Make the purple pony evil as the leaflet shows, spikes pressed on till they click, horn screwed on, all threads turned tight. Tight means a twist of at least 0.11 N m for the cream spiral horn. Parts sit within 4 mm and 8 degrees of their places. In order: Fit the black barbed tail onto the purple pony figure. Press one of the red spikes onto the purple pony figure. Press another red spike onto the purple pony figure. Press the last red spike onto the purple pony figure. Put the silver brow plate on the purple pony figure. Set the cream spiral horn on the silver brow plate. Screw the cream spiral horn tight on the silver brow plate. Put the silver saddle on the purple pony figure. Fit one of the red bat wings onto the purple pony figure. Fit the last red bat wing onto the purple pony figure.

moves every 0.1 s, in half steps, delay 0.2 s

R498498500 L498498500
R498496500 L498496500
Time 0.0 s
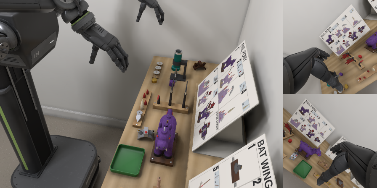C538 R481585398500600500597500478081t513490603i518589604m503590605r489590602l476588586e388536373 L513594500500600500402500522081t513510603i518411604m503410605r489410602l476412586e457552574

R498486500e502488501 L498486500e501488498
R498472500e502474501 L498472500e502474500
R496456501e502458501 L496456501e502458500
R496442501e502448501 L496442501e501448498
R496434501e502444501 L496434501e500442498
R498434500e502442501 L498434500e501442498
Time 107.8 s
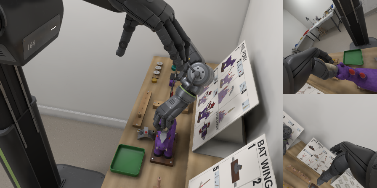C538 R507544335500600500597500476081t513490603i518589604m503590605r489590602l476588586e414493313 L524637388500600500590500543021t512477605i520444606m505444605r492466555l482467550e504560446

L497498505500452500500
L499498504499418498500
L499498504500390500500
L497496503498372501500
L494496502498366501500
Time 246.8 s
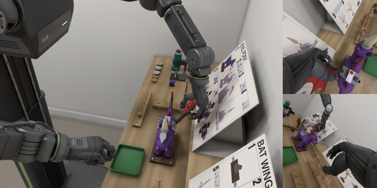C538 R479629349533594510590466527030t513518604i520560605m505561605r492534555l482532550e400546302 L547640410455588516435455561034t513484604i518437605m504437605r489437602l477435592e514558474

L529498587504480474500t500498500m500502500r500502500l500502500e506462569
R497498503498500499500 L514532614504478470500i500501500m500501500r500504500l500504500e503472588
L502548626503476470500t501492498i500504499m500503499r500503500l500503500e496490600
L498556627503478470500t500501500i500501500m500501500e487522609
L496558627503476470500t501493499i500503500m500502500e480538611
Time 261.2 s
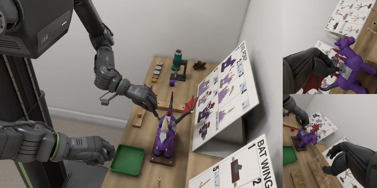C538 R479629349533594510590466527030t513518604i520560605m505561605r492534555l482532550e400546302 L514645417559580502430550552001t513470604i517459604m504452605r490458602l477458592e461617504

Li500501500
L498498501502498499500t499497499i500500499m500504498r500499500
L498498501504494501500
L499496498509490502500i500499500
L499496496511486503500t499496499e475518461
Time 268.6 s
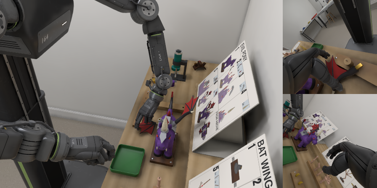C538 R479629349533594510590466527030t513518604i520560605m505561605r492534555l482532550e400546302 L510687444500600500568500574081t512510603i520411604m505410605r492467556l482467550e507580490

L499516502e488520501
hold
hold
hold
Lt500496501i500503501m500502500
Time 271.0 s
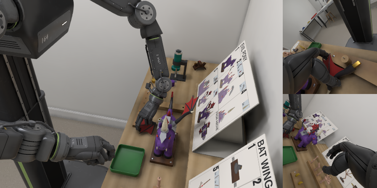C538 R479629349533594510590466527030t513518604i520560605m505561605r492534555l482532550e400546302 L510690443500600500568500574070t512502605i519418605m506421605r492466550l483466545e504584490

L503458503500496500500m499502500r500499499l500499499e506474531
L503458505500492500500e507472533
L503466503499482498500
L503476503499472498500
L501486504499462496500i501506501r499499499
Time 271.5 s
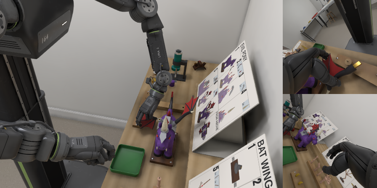C538 R479629349533594510590466527030t513518604i520560605m505561605r492534555l482532550e400546302 L511684444500600500566500575069t512502605i519418605m506421605r492465548l482465543e506580496

L501490504499456496500
L502492506499452496500
L503492505499450496500
L502492506499450496500
L502494506500450494500
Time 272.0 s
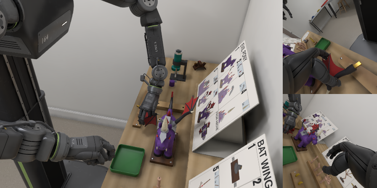C538 R479629349533594510590466527030t513518604i520560605m505561605r492534555l482532550e400546302 L512680445503600500543498590069t512502605i520418605m506421605r491464547l482465543e506576502

L501492504500450494500
L503492503500450494500
L503492503499450496500
L503492503499450496500
L502494506499450496500
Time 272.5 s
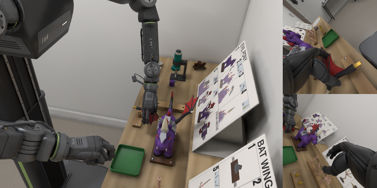C538 R479629349533594510590466527030t513518604i520560605m505561605r492534555l482532550e400546302 L512679445506600502510497599069t512502605i520418605m506421605r491464547l482465543e505574507

L503494505501450496500
L505496503501450496500
L507498502503450495500e491512506
L508500500503450495500
L511502501503450495500e484526510
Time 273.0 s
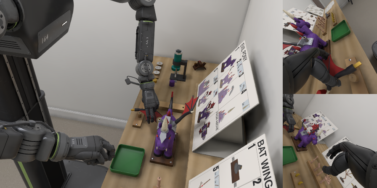C538 R479629349533594510590466527030t513518604i520560605m505561605r492534555l482532550e400546302 L514678446507600505476497597069t512502605i520418605m506421605r491464547l482465543e504573509

L511504501503450497500e480532511
L513504501503450497500e478536510
L511504501503450497500
L511504501503450497500
L510504499505450497500
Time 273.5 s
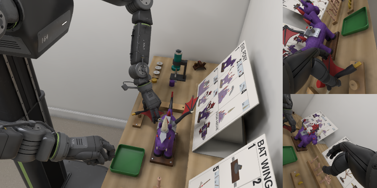C538 R479629349533594510590466527030t513518604i520560605m505561605r492534555l482532550e400546302 L516679446507599509445496583069t512502605i520418605m506421605r491464547l482465543e501578511

L512504499505450497500
L512504499505450495500
L513504501503450495500
L512506499503450497500e497526472
L514508498503450497500e499526465
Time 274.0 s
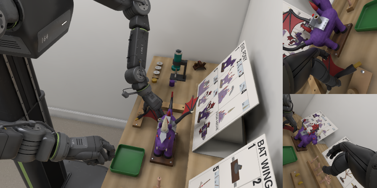C538 R479629349533594510590466527030t513518604i520560605m505561605r492534555l482532550e400546302 L519680446505599514420495559069t512502605i520418605m506421605r491464547l482465543e499583510

L512514499506450498500e498528461
L512520497506450498500e495532458
L512522497504452499500e493532456
L510522497504456499500
L510516497504466499500
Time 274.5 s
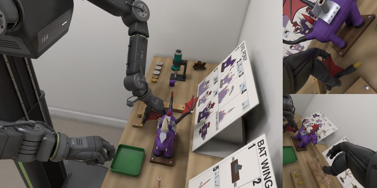C538 R479629349533594510590466527030t513518604i520560605m505561605r492534555l482532550e400546302 L521683445500598518404495529069t512502605i520418605m506421605r491464547l482465543e498589504

L504512499502476499500
L504506499
hold
hold
hold
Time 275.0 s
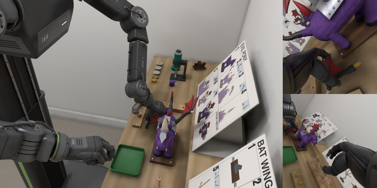C538 R479629349533594510590466527030t513518604i520560605m505561605r492534555l482532550e400546302 L523686445497598519401495510069t512502605i520418605m506421605r491464547l482465543e497593498

L499504502
L499510504498498501500
L499518504
L499520504496498501500
L501518502
L501514502t501493501i499505501
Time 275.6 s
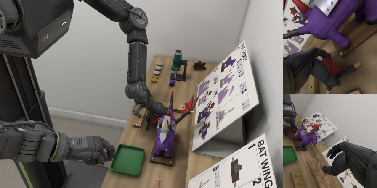C538 R479629349533594510590466527030t513518604i520560605m505561605r492534555l482532550e400546302 L523688445496598519401495509069t512502605i520418605m506421605r491464547l482465543e496594497

L498510501t500498500i500502500m500501500
Lt500501500i500499500m500499500
Lt500501500m500498500
Lt500501500i500498500m500497500
Lt500502500i500498500m500497500
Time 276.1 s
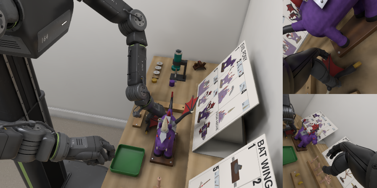C538 R479629349533594510590466527030t513518604i520560605m505561605r492534555l482532550e400546302 L523690445496598518401494508072t512504604i520417605m506421605r491464547l482465543e495596496

Lt500506499i500494499m500492500r500500501l500501501
Lt500506499m500491500r500502505l500502504
Lr500501504l500501503
Ll501502503
Lr500502503l501501504
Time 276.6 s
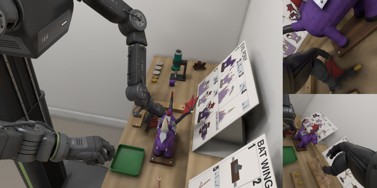C538 R479629349533594510590466527030t513518604i520560605m505561605r492534555l482532550e400546302 L523690445496598518401494508081t512509603i520411604m506412605r491465550l482466545e495596496

Lm499500500
Lr500501503
hold
hold
L499486502r500499501l500500501
L497474505
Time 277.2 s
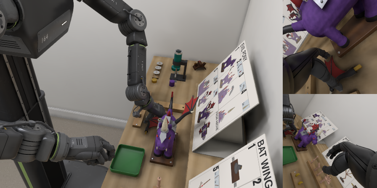C538 R479629349533594510590466527030t513518604i520560605m505561605r492534555l482532550e400546302 L523690445496598518401494508081t512510603i520411604m505410605r491467554l482468549e495596496

L496454507499502498500
L493442512498506499500e517464539
L489434528492518500500
L482434542488528501500
L476436556484538500500
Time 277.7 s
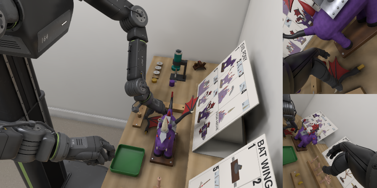C538 R479629349533594510590466527030t513518604i520560605m505561605r492534555l482532550e400546302 L522683446497598517401495510081t512510603i520411604m505410605r492466555l482468550e496593500

R499498504t500502500i500498500m500498500 L471436563482544501500
R502504514501502502500t500503500i500499500m500499500 L472438565480546501500
R505510528501504504500t500510498i499495499m500495499r500501498l500501499 L471438562482548501500
R514522552500510506500t499500500i499500500m500499500r499500500l500501500 L476442552485550500500e468428589
R522534577500514508500t500507499i499496500m500496499r500500499l500500499 L481444544491550498500e471432572
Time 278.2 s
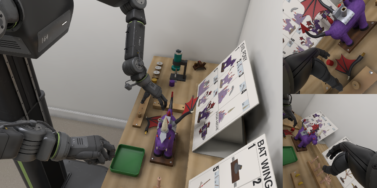C538 R479629349533594510590466527027t513519604i520559605m505559605r492534555l482532550e400547302 L519672455500600508406497533081t512510603i520411604m505410605r492466555l482468550e495581519

R529544602499518513500t500496502i501501501m500501501r500500501l500500501 L486448535495552497500e477436556
R531552618498518515500t500497501r500500501 L491450527499552496500e481442544
R534556628498520517500m500502501 L494450522500552494500e485442537
R535556631498520517500i500501500 L494452522502550493500e482448534
R535554633498520517500e569666604 L494452522502550493500e478454533
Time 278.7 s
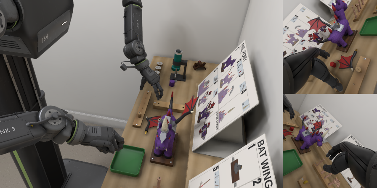C538 R484637366527596506595472516024t513521604i520558605m505558605r492534555l482533550e401570306 L515660463503600502424501565081t512510603i520411604m505410605r492466555l482468550e489568534

R535554633498520517500 L494452522503550495500e474456534
R537554633498520517500 L495452522503552495500e479454528
R537554631500520516500 L495452522502552493500e487448520
R539554630500522515500 L495452520502552493500e499438511
R536552627500522515500 L495452520502550493500e505436503
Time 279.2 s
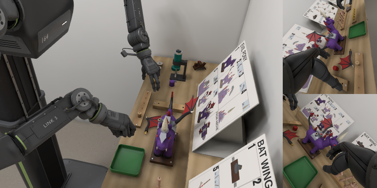C538 R491649391516599502599484503025t513520604i520558605m505558605r492534555l482533550e414603326 L515651468508600502451502587081t512510603i520411604m505410605r492466555l482468550e485559540

R533548617499520513500 L497456519505544495500e499446504
R530542606499516513500e532546636 L498460517505540495500e490462509
R527542596501516510500e524534628 L498462515503538495500e483478513
R529548594501514510500 L495460514503542495500e470492518
R535556592501514510500 L491458515503546495500e459504525
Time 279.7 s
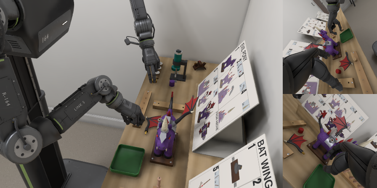C538 R498659415507600500599493489025t513520604i520558605m505558605r492534555l482533550e425619353 L514642472513599501481502598081t512510603i520411604m505410605r492466555l482468550e483549543

R541564584500512508500 L491456513503548495500
R544568573 L493458512501544496500
R544570559501506502500e560480569 L494466510501536496500e473510515
R543568545e568472546 L496474507499524496500
R535558530e569470527 L495486503499514498500
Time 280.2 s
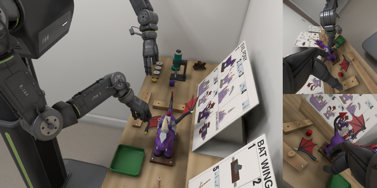C538 R506671432500600500598500481025t513520604i520558605m505558605r492534555l482533550e432622376 L514635475516599498510500600081t512510603i520411604m505410605r492466555l482468550e477548547

R527544516e556476516
R516526506e537484509
hold
hold
hold
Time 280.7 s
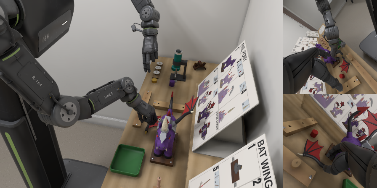C538 R512681437500600500598500480025t513520604i520558605m505558605r492534555l482533550e444617383 L514632476517598496518500598081t512510603i520411604m505410605r492466555l482468550e474550549

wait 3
L497498497
R499498496 L497498495
hold
hold
L497498497
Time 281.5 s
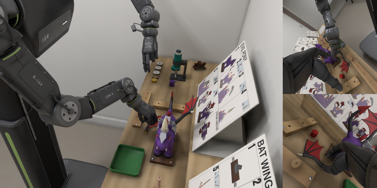C538 R512681437500600500598500480025t513520604i520558605m505558605r492534555l482533550e445617383 L514632476517598496518500598081t512510603i520411604m505410605r491466555l482468550e474549548

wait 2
R498508499
R498518499500498500500e511496501
R497530497e519492501
R497536497500496500500e525488500
R497538497e524488504
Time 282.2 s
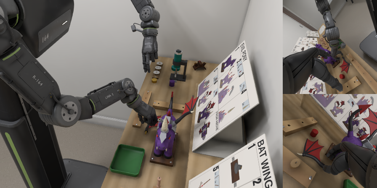C538 R512682437500600500598500480025t513520604i520558605m505558605r492534555l482533550e445617383 L514632475517598496518500598081t512510603i520411604m505410605r492466555l482468550e474549548

R497534497e520490507
R498526499e517492508
R499520496e514492507 L498498499
hold
hold
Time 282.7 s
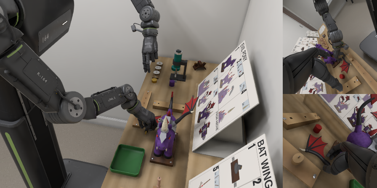C538 R512689437500600500598500482025t513520604i520558605m505558605r492534555l482533550e449615383 L514632475517598496518500598081t512510603i520411604m505410605r492466555l482468550e474550548

R498500499
Rt500503500i500497500m500497500
Rt500505500i500495500m500495500
R498500499t500505500i500495500m500495500e509496502
Rt500504500i500495500m500495500e511494501
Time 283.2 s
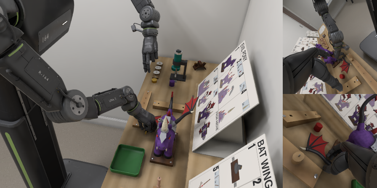C538 R512691437500600500598500482025t513521604i520558605m505558605r492534555l482533550e450614384 L514632475517598496518500598081t512510603i520411604m505410605r492466555l482468550e474549548

Rt500504500i500495500m500495500
Rt500504500i500494500m500495500
Rt500501500i500497500m500498500
Rt501508498i499497499m500497498r500500499l500500499
Rt501516494i498494497m500493496r500500497l500500498
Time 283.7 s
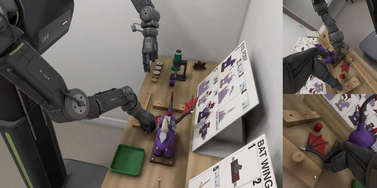C538 R512691437500600500598500482013t513526605i520551606m505551606r492534555l482533550e451614384 L514632475517598496518500598081t512510603i520411604m505410605r492466555l482468550e474549548

Rt502522491i498491496m499490495l501500498
Rt502517494i499493497m499492496l501500498
Ri499492497m499491496r500500498l501500498
Rt501515495r500500498
Rr500500498l500500498e508496500
hold
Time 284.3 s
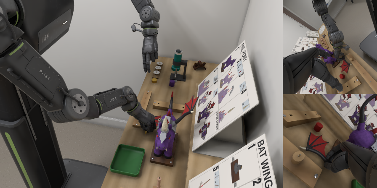C538 R512691437500600500598500482009t513528604i520550605m505550605r492534552l483533548e451614384 L514632475517598496518500598081t512510603i520411604m505410605r491466555l482468550e474549548

Rr500500498l500500498
hold
hold
R498486499r500501498l500501498
R498470499
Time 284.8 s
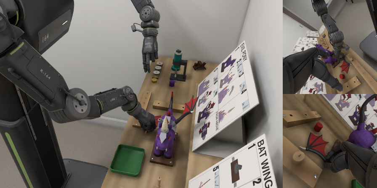C538 R512691437500600500598500482009t513528604i520549605m505550605r492533549l482533545e452613383 L514632475517598496518500598081t512510603i520411604m505410605r492466555l482468550e474549548

R498440499504500499500
R498418499508500498500
R496420499522500496500t501517493r500501499l500501499
R493436498533500493500t501519493i499491497m500490496e488504433
R491454496543502491500t502521491i499489496m499489495e480506431
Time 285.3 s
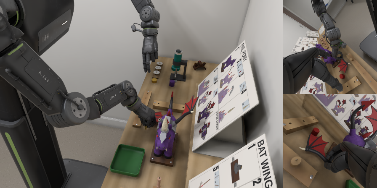C538 R512682437501600502598500482009t513528604i519549605m505550605r492534548l482534543e452613379 L514632475517598496518501598081t512510603i520411604m505410605r492466555l482468550e474549548

R491464496549502489500t502522491i498489496r499501500
R488468495551502489500m499488494
R488470495551500489500
R488472495551500489500
R489472497551500491500
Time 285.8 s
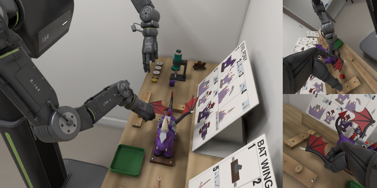C538 R511673437507595531598499481008t513528604i519549605m505550605r491536547l482535542e448614366 L514632475517598496518501598081t512510603i520411604m505410605r492466555l482468550e474550548

R491474496551502491500
R491474496551502489500e458506468
R491476496551502489500e454508475
R491474496551502489500
R489474497551500489500
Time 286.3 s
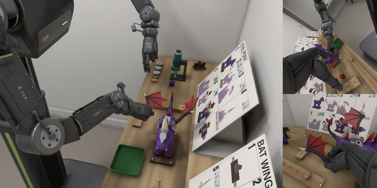C538 R510668438512581558598499480008t513528604i519549605m506549605r491536547l482535542e439616357 L514632475517598496518501598081t512510603i520411604m505410605r492466555l482468550e474550548

R489474499551502489500
R489476499551502489500
R489476499551502489500
R489476499549502489500
R489476499549502489500
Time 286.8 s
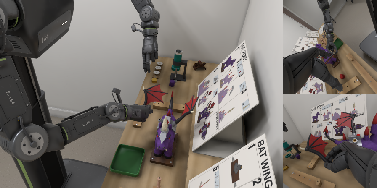C538 R509662439519552583598499478008t513528604i519549605m506549605r491536547l482535542e428619355 L514632475517598496518500598081t512510603i520411604m505410605r492466555l482468550e474550548

R490478501551502489500t501519493i499491497m499490496
R489478499551502489500t501521491i499490496m499489495
R489478499549502489500t501519493i499491497m499490496
R491480498543502491500t500516494i499493497m499492496
R494484500533502493500
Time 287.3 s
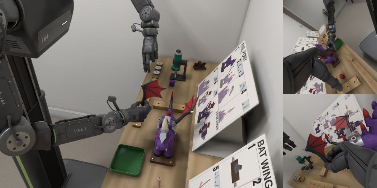C538 R507656439522521595597500478008t513528604i520549605m505550605r491536547l482535542e418622364 L514632475517598496518500598081t512510603i520411604m505410605r492466555l482468550e474550548

R496488499525502493500i499493498
hold
R496496499508500498500
hold
hold
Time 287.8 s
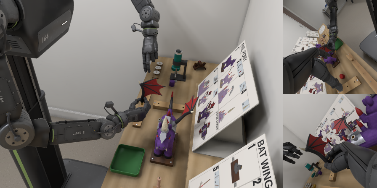C538 R506653439523501597597500477009t512528604i520549606m505550605r491536547l482535542e415623370 L514632475517598496518500598081t512510603i520411604m505410605r492466555l482468550e474550548

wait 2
Lr500500501
Li499500500r500502510l501501504
Lm499500500r499490535l501499521
Li498500500r497465545l497479538
Lm499500500r498445535l493450533
Lr499453514l492449516
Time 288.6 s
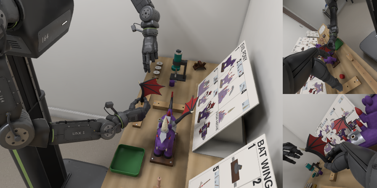C538 R506653439523500597597500477009t512528604i520549606m505550605r491536547l482535542e415623370 L514632475517598496518500598081t512510603i519411604m505410605r492468561l483469553e474550548

Lr500477501l497468499
Lr500490498l501489496
L497498497t500498501i500507501m500503500r500500499l501509502
L494494487t500492501i500513501m500509500r500507499l501507503
L492486471498500501500t500489501i500515501m500512500r500511500l500507503e507506494
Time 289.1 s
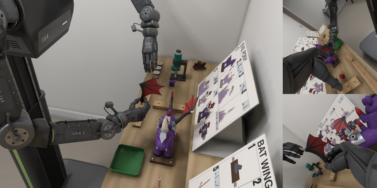C538 R506653439523500597597500477009t512528604i520549606m505550605r491536547l482535542e415623370 L514632475517598496518500598081t512510603i518411604m504410605r489413603l476418589e474550548

L487474441496498501500t500489501i500513500m500512500r500512500l500507501e516510490
L481462414492496502500i500513500m500512500r500512500l500513500
L475456391490496501500t500496499i500512500m500512500r500512500
L473458381490496501500t500496498i500511500m499512500r500512500l500507499
L473476383492498500500t500493499i500505500m499512500r500511500l500503500
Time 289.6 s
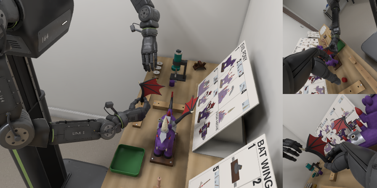C538 R506653439523500597597500477009t512528604i520549606m505550605r491536547l482535542e415623370 L512629468517599495517502598057t512497606i517431605m504425605r489426602l477432592e477550547

L474496393494498500500t500490500i500504500m500505500r500505500
L478512415t500488500m500505500r500504500
L482518439496500501500t500498500i500501500m500501500r500501500e548512454
R498498501 L486514464t500495499i500504499m500504499
L492508484498500501500t500497500i501500500m500501500
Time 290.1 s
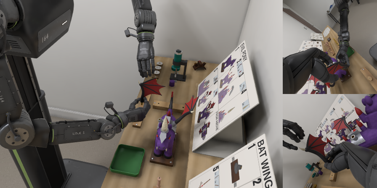C538 R506653439523500597597500477009t512528604i520549606m505550605r491536547l482535542e415623370 L508626447516598491516506599034t512487605i517441605m503439605r489440602l477439592e489552538

Lt500497500i500501500
Lt501493499i500502500m500501500
Lt500499500i500499500m500499500
Lt500495500i500501500m500501500
L498504499t500500501i500498500m500500501
